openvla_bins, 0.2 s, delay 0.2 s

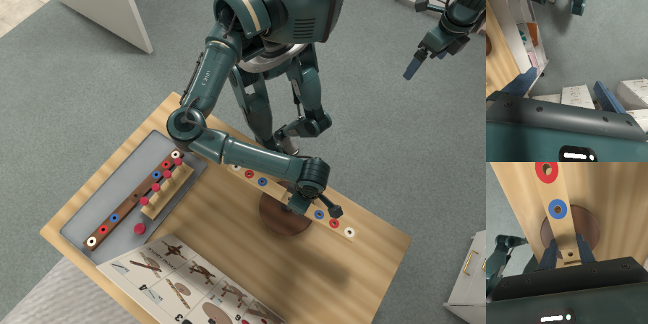R 159 115 878, 3 41 91, -54 78 -33, 36. L 470 -253 817, 2 40 91, 83 -52 21, 110. Base. Camera 965, -2 -40 -91

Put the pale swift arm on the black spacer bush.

128 130 133 128 127 126 60 128 128 128 128 128 128 255 128 128 128
